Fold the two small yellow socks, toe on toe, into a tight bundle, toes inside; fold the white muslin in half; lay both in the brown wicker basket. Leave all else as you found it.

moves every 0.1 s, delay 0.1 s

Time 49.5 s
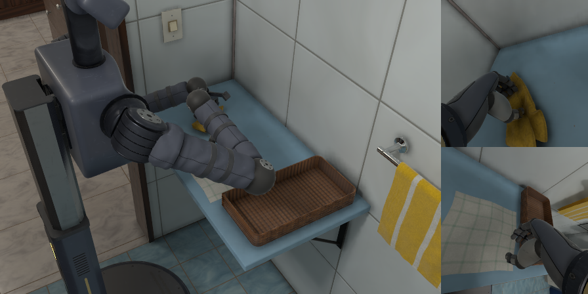C540 R498757549483598493598517509034t515523624i521571625m504571625r488571621l473574609e521717481 L488781632500600501469501405041t515482624i521427625m504427625r487427622l472424609e402751594

Lt500495500i500504500m500505500r500505500l500505500
Lt500495500i500504500m500505500r500505500l500505500
Lt500494500i500504500m500505500r500505500l500505500
Lt500494500m500505500r500505500l500505500
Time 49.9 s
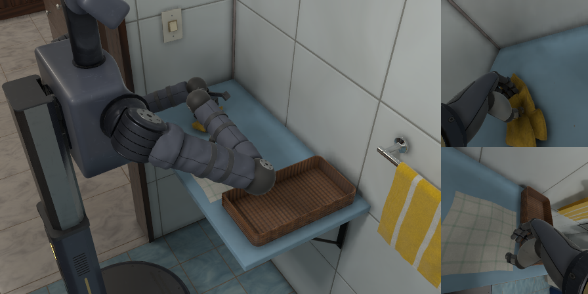C540 R498757549483598493598517509034t515523624i521571625m504571625r488571621l473574609e521717481 L488781632500600501469501405033t515480625i521431625m504433625r487433622l472430609e402751594

Lt500494500i500504501m500505500r500505500l500506500
Lt500493500m500505500r500505500l500506500
Lt500493500i500505500m500506500r500506500l500506500
Lt501492500i500507500m500506500r500506500l500506500
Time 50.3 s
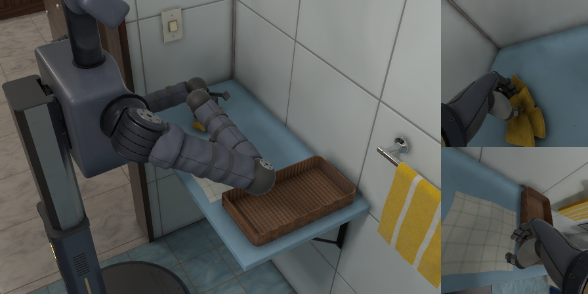C540 R498757549483598493598517509034t515523624i521571625m504571625r488571621l473574609e521717481 L488781632500600501469501405024t514476625i521435626m504438626r487439622l472437609e402751594

Lt501492499i500507499m500506499r500506500l501506500
Lt501491499i500506500m500506499r500506500l501506500
Lt500496499i500507499m500506499r500506500l500506500
Li500506500m501506500r500506500l500506500
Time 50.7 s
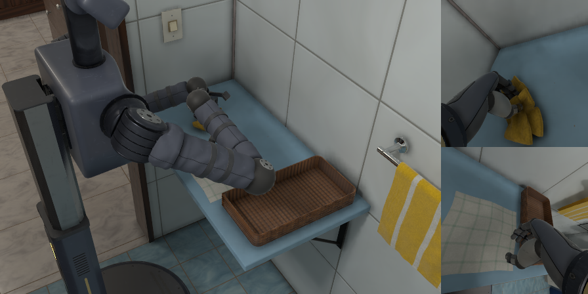C540 R498757549483598493598517509034t515523624i521571625m504571625r488571621l473574609e521717481 L488780632500600501469501405014t515472625i521442626m503444626r487446622l473444610e402751594

Li500507499m501506499r500505499l500505500
L500502500i500507499m500507499
Li500507498m500507499
Lt500493499i500504499m500502499
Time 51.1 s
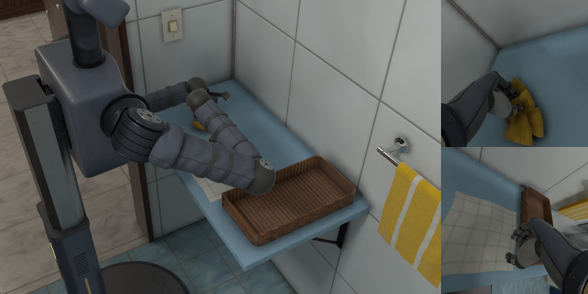C540 R498757549483598493598517509034t515523624i521571625m504571625r488571621l473574609e521717481 L488780632500600501469501405010t515473625i521447626m504449626r487452621l472451610e403751594

Lt502477494i499510496m501505497
Lt504462485i498517492m501509494
Lt506453477i497524488m501513493
hold
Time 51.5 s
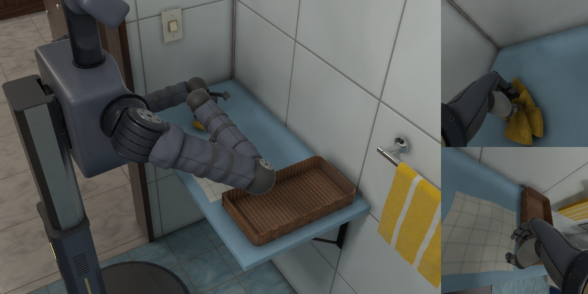C540 R498757549483598493598517509034t515523624i521571625m504571625r488571621l473574609e521717481 L488780632500600501469501405006t515469625i521448626m504449626r487453621l472451610e402751594

Lm501514493
Li497525487
Lt505455477m498515492
Li497526487m501516492
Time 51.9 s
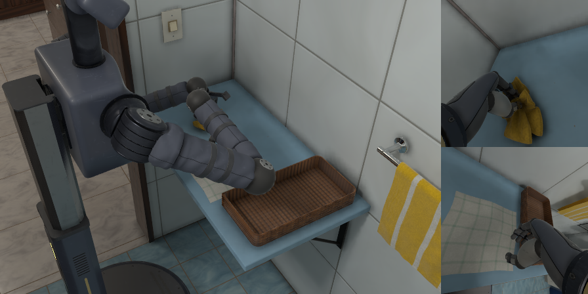C540 R498757549483598493598517509034t515523624i521571625m504571625r488571621l473574609e521717481 L488780632500600501469501405005t515468625i521448626m504449627r487453621l472451610e402751594

hold
hold
L500496501t506455476i497527486m502516491
L500484501t506454476
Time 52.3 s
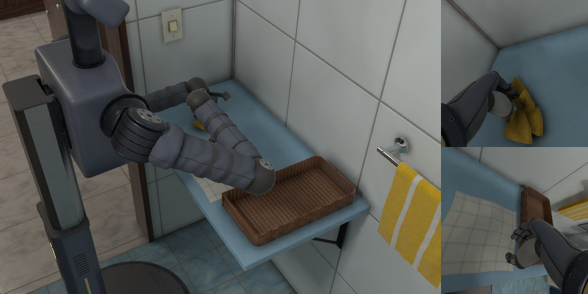C540 R498757549483598493598517509034t515523624i521571625m504571625r488571621l473574609e521717481 L488780632500600501469501405005t515468625i521448626m503449627r487453621l472451610e402751594

L501472501499502500500
L502465501498507501500
L504467502496515502500
L506476503494524503500
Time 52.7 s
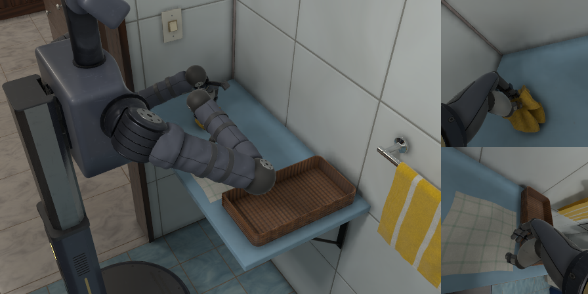C540 R499757549483598493598517509034t515523624i521571625m504571625r488571621l473574609e521717481 L489768632499600499462499407004t516468625i521448626m504449627r487453621l472451610e405749597

L508485503494529504500
L508491504494531504500
L508494503494531505500
L509495503495531506500
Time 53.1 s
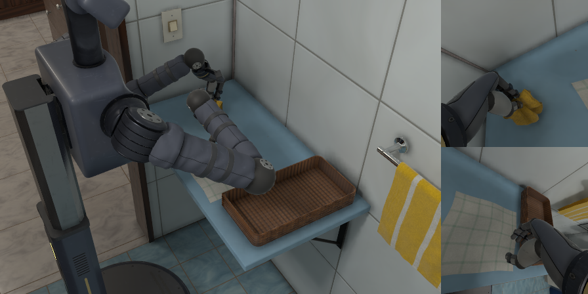C540 R498757549483598493598517509034t515523624i521571625m504571625r488571621l473574609e521717481 L492762633491599492427488433004t517468625i521448626m504450627r487453621l472451610e406745606

L509497502496531506500
L509498502497531506500
L508498502498531507500
L508498502498531507500
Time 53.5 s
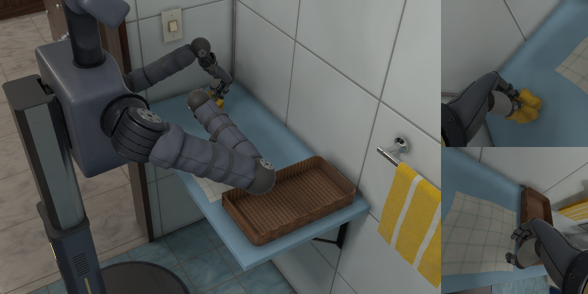C540 R499757549483598493598517509034t515523624i521571625m504571625r488571621l473574609e521717481 L495761634478597494406477473003t519467625i521448626m504451626r487453621l472451610e410738615

L508499502499531507500
L509499501500531507500
L508499500501529507500
L507498500502526506500
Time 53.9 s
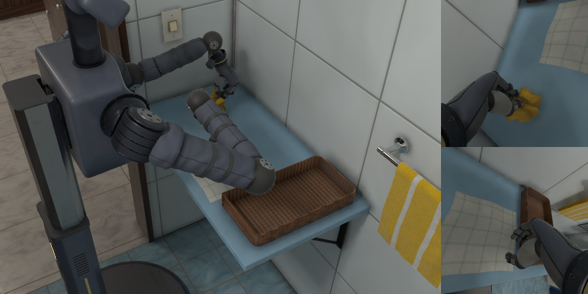C540 R499757549483598493598517509034t515523624i521571625m504571625r488571621l473574609e521717481 L499760635467594507408466518002t521467625i521448626m504452626r487453621l472451610e418729621

L504499500502519504500
L502499500m501513493
L500500500500502500500t500456476
hold
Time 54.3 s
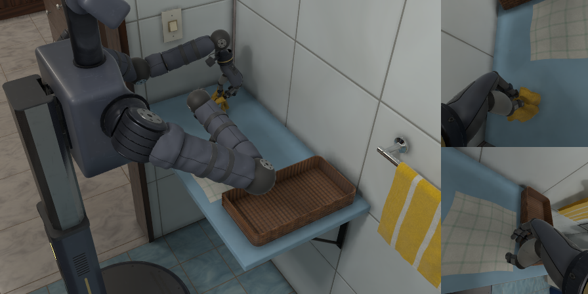C540 R499757549483598493598517509034t515523624i521571625m504571625r488571621l473574609e521717481 L500760636465592516416461537002t522466625i521447626m504452626r487453621l472451610e424725622

hold
hold
hold
hold
hold
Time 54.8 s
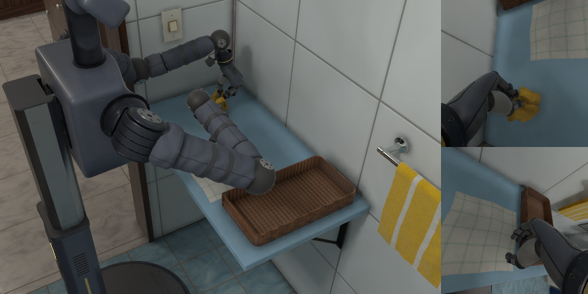C540 R499757549483598493598517509034t515523624i521571625m504571625r488571621l473574609e521717481 L500760636465592516416462537002t522466625i521447626m505452626r487453621l472451610e424725622

hold
hold
hold
hold
hold
L500499500
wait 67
L508509496502500504500
L517518492503500508500
L522520489504500508500
L524517489503500507500
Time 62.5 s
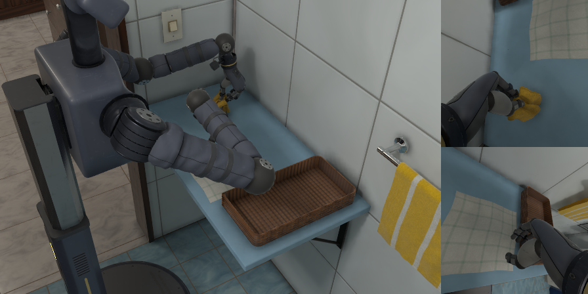C540 R498757549483598493598517509034t515523624i521571625m504571625r488571621l473574609e521717481 L504765634458589518419454536002t522467625i521447626m505453626r487453621l472451610e433723618

L525515489502500504500
L525512489
L523511489
L520511491
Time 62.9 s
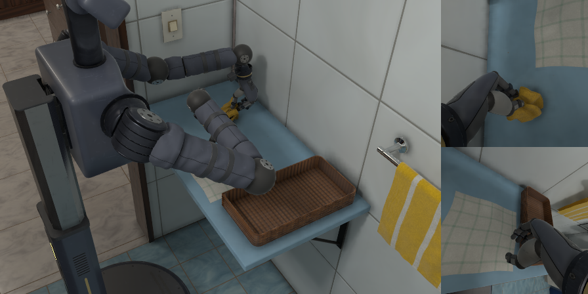C540 R499757549483598493598517509034t515523624i521571625m504571625r488571621l473574609e521717481 L515771629453586520421449535002t522467625i521447626m505453626r487453621l472451610e445717611

L517511492
L515510493
L509506496
hold
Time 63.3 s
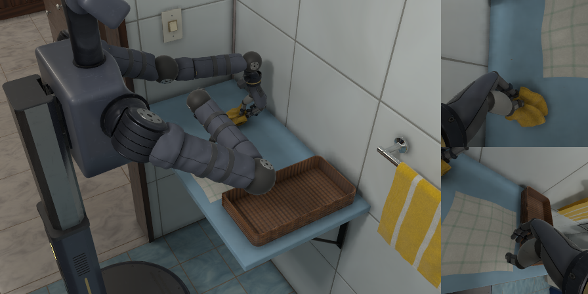C540 R499757549483598493598517509034t515523624i521571625m504571625r488571621l473574609e521717481 L522776626454586520421449535002t522467625i521447626m505453626r487453621l472451610e452713606

hold
hold
hold
hold
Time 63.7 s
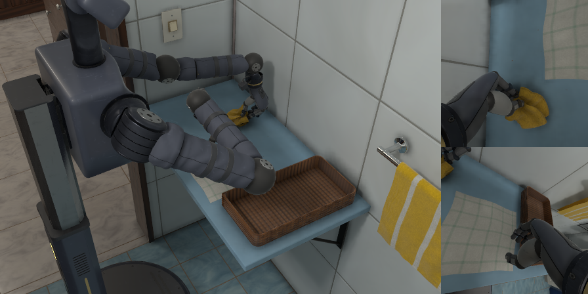C540 R498757549483598493598517509034t515523624i521571625m504571625r488571621l473574609e521717481 L522776626454586521421450535002t522467625i521447626m505453626r487453621l472451610e452713606

hold
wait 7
Lt499460479i497524488m500509493r500498501l499498500
Re503495501 Lt496479491i499505497m499496498r500491501l498490501
L500499500t494502498i500488500m498485500r499482501l499480501
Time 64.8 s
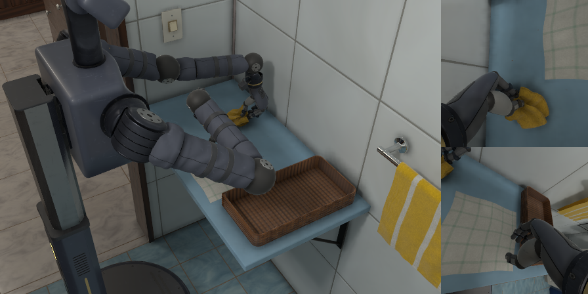C540 R498757549483598493598517509034t515523624i521571625m504571625r488571621l473574609e521717481 L522776626454586521421450535002t522467625i522447626m507452626r487452622l472450610e452713606

Lt493511500i500484500m497479500r500481500l500478500
Lt493516500i500481499m498482499r501487500l501486499
Lt496514500i500488498m499487499r501490499l502493499
Lt499505500i499496499m500496500l501497499
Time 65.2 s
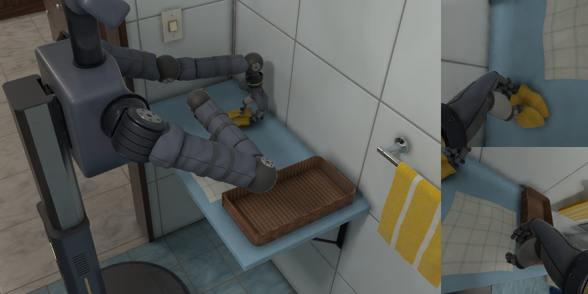C540 R498757549483598493598517509034t515523624i521571625m504571625r488571621l473574609e522715481 L522776626454586521421450535032t515476624i521428626m504430625r487433622l472428610e452713606

Lt501500500i500502499
R502500502500502500500 L503493498r500499500
R505502505500505499500e502495506 L508481495i500502500m500501500
R510502507501509498500e504490508 L506475489499502499500
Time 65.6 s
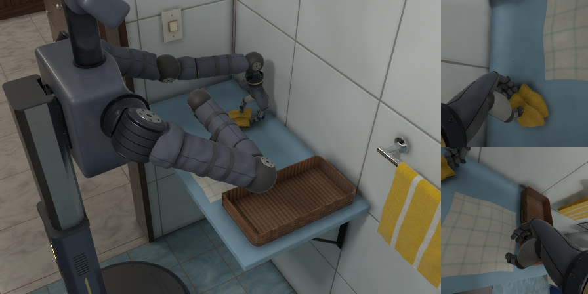C540 R500757550484598493598517505034t515523624i521571625m504571625r488571621l473574609e522715482 L524772625454586521421450535035t515478624i521428625m504428625r488428621l472426609e453712606

R518502508501512498500e506486508 L494478481498504497500
R524501508501514498500e507482509 L482483476497506495500
R527500508500516497500e508479509 L472488471496507493500e461532516
R529500508500517496500e508478511 L465492466495509492500e455530518
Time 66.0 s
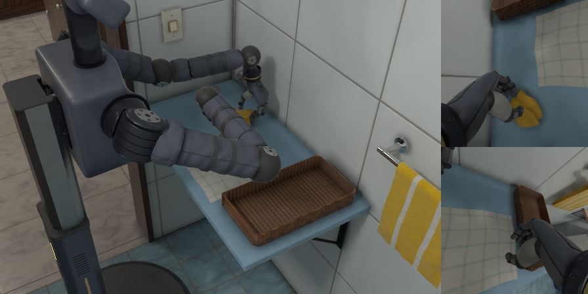C540 R508758553486599497598514488034t515523624i521571625m504571625r488571621l473574609e524710485 L520764617461590521421456542035t515478624i521429625m504428625r488428621l472426609e446718609

R529501509500517497500e506478513 L460495461494510492500e454530512
R527502511500517497500e504479516 L459496459493510492500
R523504513500517497500e500484520 L462498457493510492500
R518507515500517496500e496489524 L464502455493510493500
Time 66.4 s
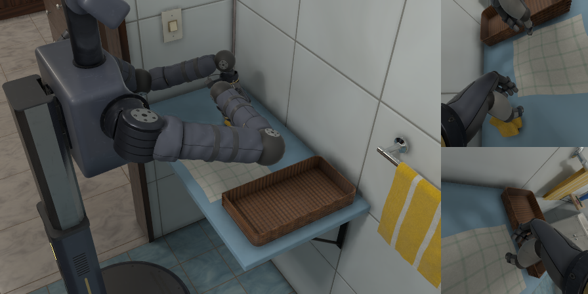C540 R520759558490599500592509463034t515523624i521571625m504571625r488571621l473574609e527700491 L504762600476595518423470556035t515478624i521429625m504428625r488428621l472426609e427731614

R513510518500517496500e493493527 L468507453493510493500
R509512519500516497500e489500529 L472510451493509494500
R505513520499515497500 L475512451493509495500
R502515521499515497500 L476512451493509495500
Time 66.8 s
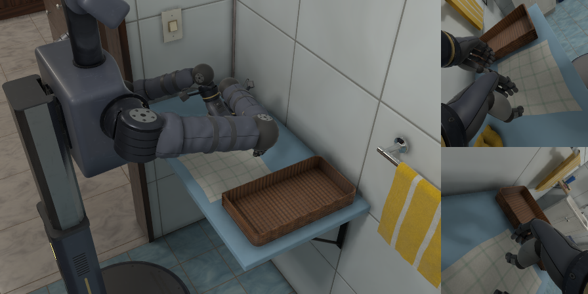C540 R526764567495600501579504439034t515523624i521571625m504571625r488571621l473574609e522698505 L491766576490599511431486571035t515478624i521429625m504428625r488428621l472426609e410742608

R500515522499514497500 L476512452493508495500
R499515521499513498500 L476511455494508495500
R499512518500511498500 L480510462495507496500
R500509513500509498500 L486507471495505497500
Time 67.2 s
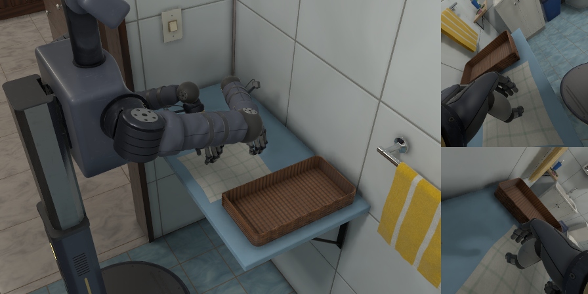C540 R526770575498600500567501425034t515523624i521571625m504571625r488571621l473574609e514702515 L482770558498600503438496579035t515478624i521429625m504428625r488428621l472426609e402747603

R501505507 L493504484
R500502502 L498501495499501499500
R500500499500500500500
R500500499 L500500500
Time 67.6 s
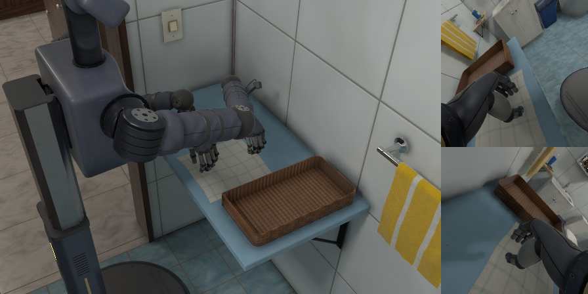C540 R526772578500600500562500422034t515523624i521571625m504571625r488571621l473574609e509703521 L479772552500600500441500581035t515478624i521429625m504428625r488428621l472426609e398749600

R500501500 L500502500
R501508500 L500509501
R502517500 L501518501500499501500
R501519501 L501519501
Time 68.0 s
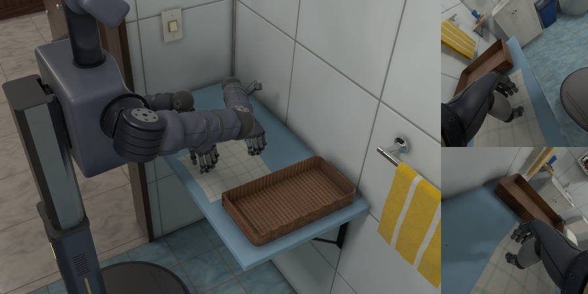C540 R526774578500600500562500422034t515523624i521571625m504571625r488571621l473574609e509704521 L479774553500600500441500581035t515478624i521429625m504428625r488428621l472426609e397749600

R501515501 L501516500
R501512500 L501513500
R500511499 L500512500
R500507500 L500507500
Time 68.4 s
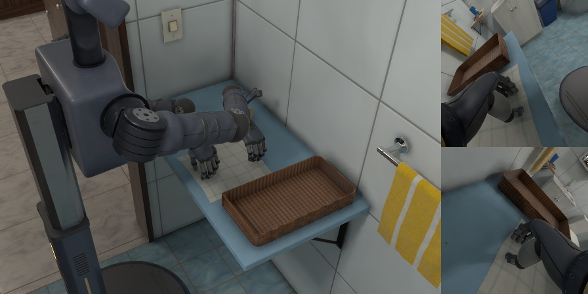C540 R527781578500600500562500422034t515523624i521571625m504571625r488571621l473574609e506707522 L480781553499600500440500580035t515478624i521429625m504428625r488428621l472426609e396749599

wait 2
R500501500
Li500499500
hold
R500502500t499499500
Lt500498500r500506500l500506500
Lt500494499i500503500m500502500
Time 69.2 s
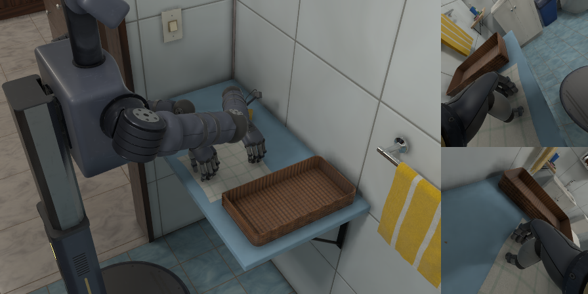C540 R527782578500600500562500422034t515523624i521571625m504571625r488571621l473574609e505708523 L480782553500600500440500580034t515478624i521429625m504429625r488428621l472426609e395749599

Lt501490498i500505499m500503499
Rt500499501i500499501
Lt500497500i500502500m500502500r500501500l500502500
Lt499508502i500495501m500498501r500494500l500494500
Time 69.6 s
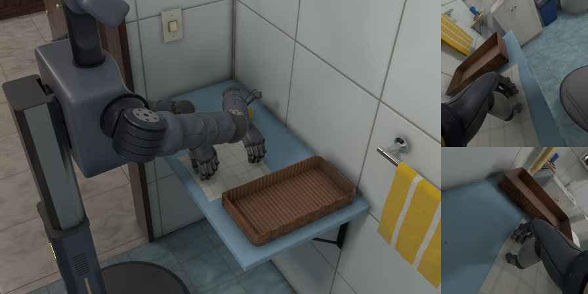C540 R527782578500600500562500422034t515522624i521571626m504571625r488571621l473574609e505708523 L480782553500600500440500580022t516469622i521433624m504431624r488434621l472432609e395749599

Rt500503500i500495500m500497500r500497500l500497500 Lt499504502i500499501m500501501r500503500l500503500
Rt500506500i500493500m500496501r500496500l500495500 Lt499499501i500502501m500504501r500504500l500505500
Ri500492499m500496500r500496500l500495500 Lr500505500l500505500
Rt500506499i500493499m500495500r500496500l500495500 Lt500496500i500504500m500505500r500505500l500505500
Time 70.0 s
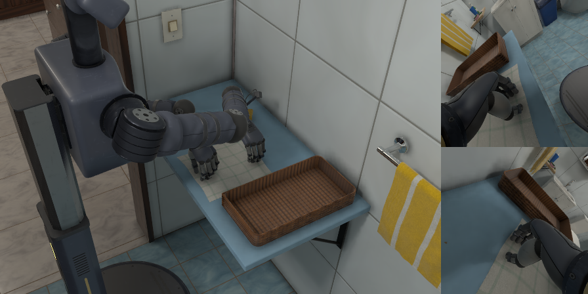C540 R527782578500600500562500422027t515525625i521567626m504569625r488568621l472571609e505708523 L480782553500600500440500580024t515472624i521433625m504433625r488436621l472435609e395749599

Rt500506500i500493500m500495500r500496500l500495500 Lt500496500i500505500m500506500r500505500l500505500
Rm500495500r500496500l500495500 Li500505500
Rt500504500i500495500m500495500r500496500l500495500 Lt500497500i500505500m500505500r500505500l501505500
Rt500505500i500493500m500495500r500496500l500495500 Lt500496500i500505500m500506500r500505500l501505500
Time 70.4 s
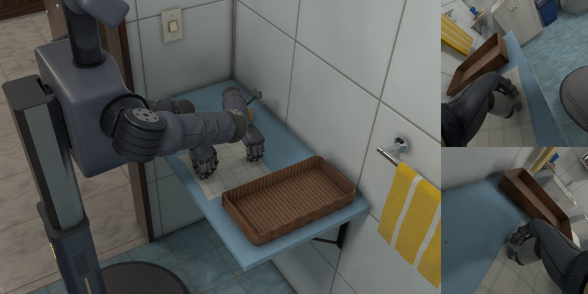C540 R527782578500600500562500422014t515531625i521559626m504562625r488563621l472564609e505708523 L480782553500600500440500580013t515467624i521439625m504440625r488442621l472440609e395749599

Rt500506500m500495500r500496500l500495500 Lt500496500i500505500r500505500l500505500
Ri500494500m500495500r500496500l500495500 Lt500496500i500505500m500505500r500505500l500505500
Rt500506500i500493499m500495500r500496500l500495500 Lt500495500i500505500m500506500r500505500l500505500
Rt500507500i500493499m500495500r500496500l500495500 Lt500495500i500506500m500506500r500505500l500505500
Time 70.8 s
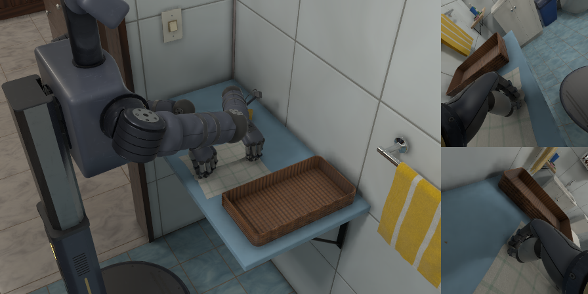C540 R526782578500600500562500422004t515536625i521553626m504557625r488559621l472559609e505708523 L480782553500600500440500580006t515465625i521443626m504444626r487447622l472446609e395749599

Rt500507499m500495500r500496500l500495500 Lt501494500i500506500m500506500r500505500l500504500
Rt500503499m500494500r500496500l500495500 Lt501493499i500506499l500503500
Ri500498500m500494500r500496500l501495500 Lt501492499i500506498m500501499
Rt501505499m500496499r500495500l501496500 Lt500492500
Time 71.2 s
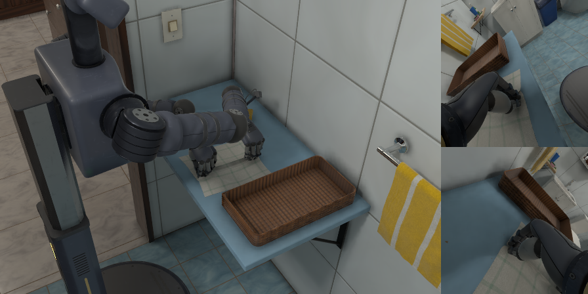C540 R526782578500600500562500422000t514537626i522551626m504552626r488554621l472552609e505708523 L480782553500600500440500580000t515461625i521450626m504449626r487452622l472451609e395749599

Rt501510498i499496499m500499499r500493500
Rt501513496i499495498m500499498 Li500501500m500501500
Ri499494498 Lt501491497i499506498m501505499
Rt501512497 Lt501491497
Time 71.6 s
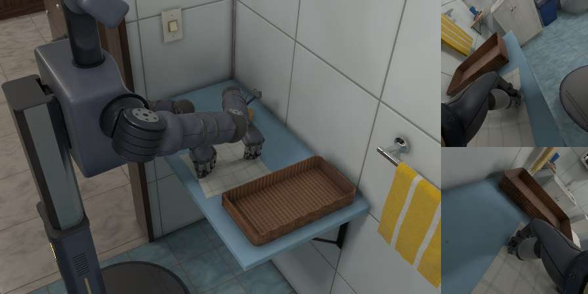C540 R526782578500600500562500422000t515538625i521552626m504552626r488547621l473549609e505708523 L480782553500600500440500580000t514458626i521448626m504450626r487453622l472451609e395749599

Lt501490497i499508498m500505499
Lm500504499
hold
R501496499 L501495500i499507498e500502498
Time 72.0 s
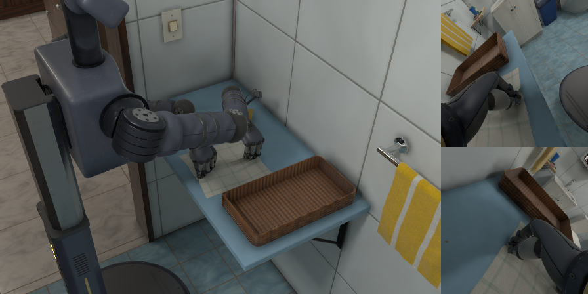C540 R526782578500600501562500422000t515538626i521552626m504552626r488547621l473549609e505708523 L480782553500600500440500580000t514458626i521450625m504452626r487453622l472451609e395749599

R501488499 L500488500t502489497
R501482500 L501482500
R500481500 L500481500
R499487500 L500488500
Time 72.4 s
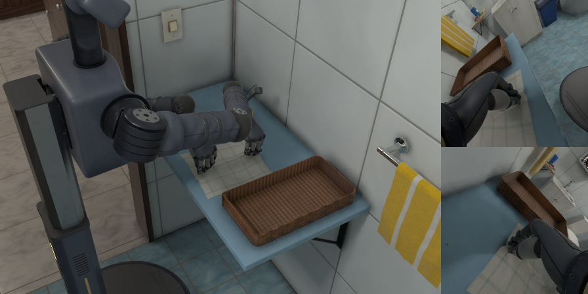C540 R527777578500600500562500422000t515538626i521552626m504552626r488547621l473549609e507707522 L480777553499600500440500580000t514457626i521449626m504452626r487453622l472451609e396750599

L500496500t501499499i500501500m500497500r500496500l500496500
hold
Lr500497500
Lm500499499
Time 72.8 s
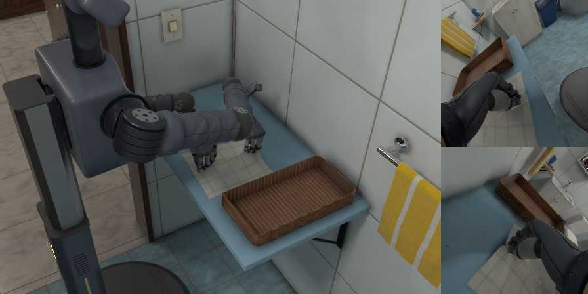C540 R527774578500600500562500422000t515538626i521552626m504552626r488547621l473549609e508705521 L480775553499600500440500580000t514458625i521448626m504450626r487450622l472448609e397749600

Lt501497499m500500499
hold
Lt501496499m500501500
Li500503499
hold
Lt501497499i500502499
hold
Li499502499
Lt501496499
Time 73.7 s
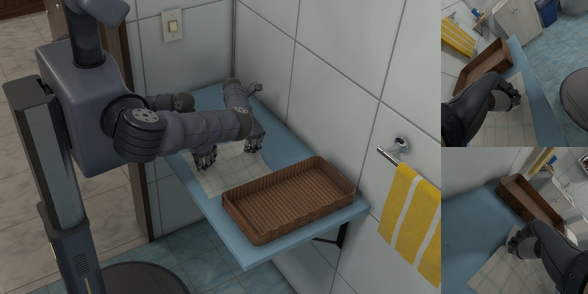C540 R526774578500600500562500422000t515538626i521552626m504552626r488547621l473549609e508705521 L480775553499600500440500580000t514458625i521448626m504450625r487449622l472447609e397749600

Li499503499
hold
Li500503499
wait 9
Li500502499
Lt501497498
hold
Lt501496498
Lt501495498i499503499
hold
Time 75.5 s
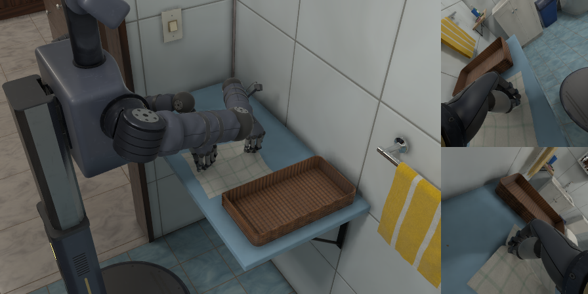C540 R526774578500600500562500422000t515538626i521552626m504552626r488547621l473549609e508705521 L480775553499600500440500580000t514458624i521448626m504450625r487449622l472447609e397749600

Lt501499500i499500500m500498500r500497500l500497500
L500499500t500510501i500490501m500487501r500488501l499489501
Lt500519501i501482501m500482502r500484500l500481500
Lt500520500i500481500m500481500r500482500l500485500
Lt501514500
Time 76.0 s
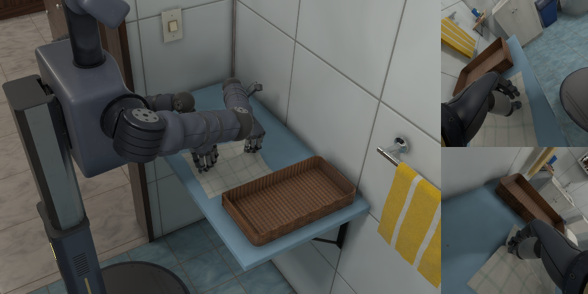C540 R526774578500600500562500422000t515538626i521552626m504552626r488547621l473549609e508705521 L480774553499600500440500580024t514473625i522433626m504434627r487434622l472431610e397749600

Lr500493500l501494499
hold
hold
Ll500499500
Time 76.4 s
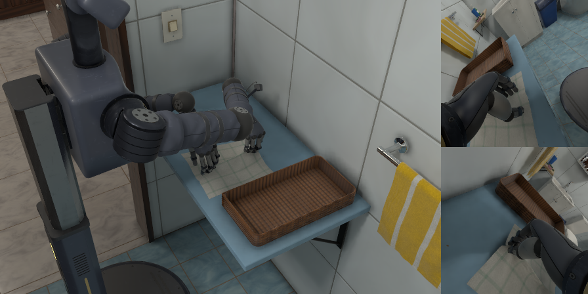C540 R526774578500600500562500422000t515538626i521552626m504552626r488547621l473549609e508705521 L480774553499600500440500580037t515479625i521428626m504428625r487427622l473425609e397749600

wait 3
L500502502
L501506505
L501508507
L500508507500500499500
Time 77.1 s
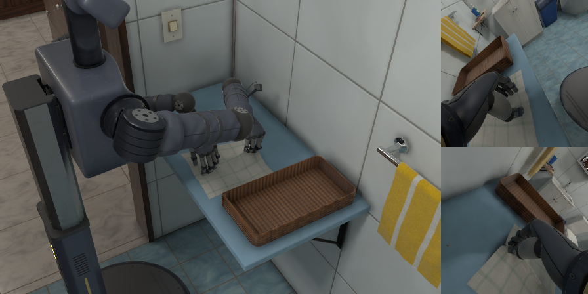C540 R526774578500600500562500422000t515538626i521552626m504552626r488547621l473549609e508705521 L480777555499600500440500580037t515479625i521428626m504428625r487427622l473425609e397749600

L500509506
L500510504
L500510502
L501510501
